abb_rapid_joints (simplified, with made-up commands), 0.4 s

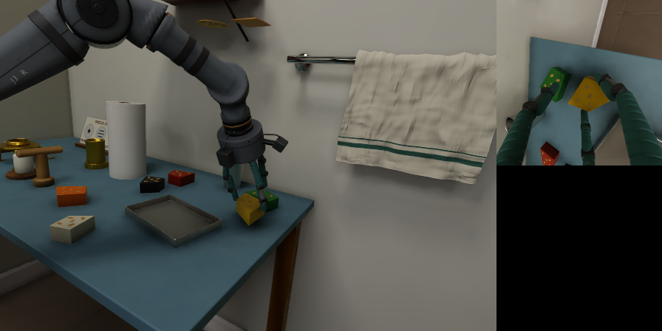R joints -10 44 42 78 8 44 157, 709 -230 67, 44 -5 -90, -53 -82 -22, 84. Torso joints 611. Camera 113 -524 324, 85 46 -26, 49 -87 8
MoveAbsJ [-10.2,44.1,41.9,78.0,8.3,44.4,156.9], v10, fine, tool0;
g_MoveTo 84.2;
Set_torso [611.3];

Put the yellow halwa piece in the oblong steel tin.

MoveAbsJ [-20.0,52.9,30.9,96.1,16.5,37.7,148.6], v300, fine, tool0;
g_MoveTo 82.0;
